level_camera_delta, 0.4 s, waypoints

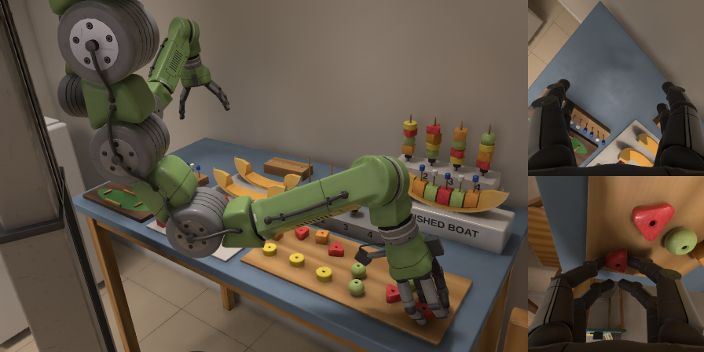R 244 551 591, 37 92 -15, 37 0 93, 26, tips 19 -21 146, 18 22 146, -18 11 143, -18 -11 144. L -228 408 1407, 8 98 19, 99 -10 7, 126, tips 18 74 147, 18 -74 147, -18 -74 147, -18 74 147. Base. Camera 583, -3 43 90, 100 8 0

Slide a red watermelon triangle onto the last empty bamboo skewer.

R499471506500499500485t499505498i500493498m500504501r500497501 L500500500 B500500500
